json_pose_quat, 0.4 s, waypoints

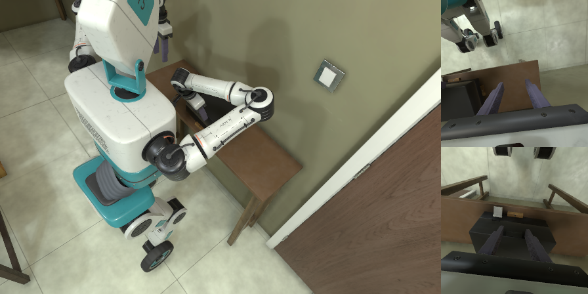R 373 -12 111, 41 -3 -91, 7 100 0, 60. L 406 306 198, 0 0 -100, 7 100 0, 60. Base. Camera -204 -559 980, 48 33 -81, 71 -69 14
{"right": {"position": [0.373, -0.012, 0.111], "rotation": [0.207, 0.035, 0.978, -0.006], "gripper": 0.060}, "left": {"position": [0.406, 0.306, 0.198], "rotation": [0.001, -0.037, -0.999, -0.001], "gripper": 0.060}, "base": [0.000, 0.000, 0.000]}

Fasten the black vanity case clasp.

{"right": {"position": [0.367, -0.012, 0.123]}, "left": {"position": [0.407, 0.306, 0.199], "rotation": [-0.004, -0.037, -0.999, 0.001]}, "base": [0.000, 0.000, -0.001]}
